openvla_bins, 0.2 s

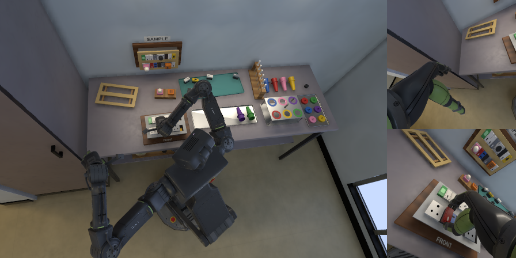R -212 -4 1411, -12 43 90, -21 -89 40, 39, tips 15 19 124, 23 73 126, 7 74 125, -10 43 56, -22 42 51. L -435 164 1060, -11 42 90, 63 73 -26, 96, tips 15 12 123, 21 -106 124, 4 -106 125, -13 -107 122, -28 -104 102. Base. Camera 1377, 11 -42 -90

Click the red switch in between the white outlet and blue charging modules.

128 131 134 128 128 128 64 128 128 128 128 128 128 128 128 128 128 128 128 128 128 128 128 128 128 128 128 128 255 128 128 128 128 128 128 128 128 128 128 128 128 128 128 128 128 128 128
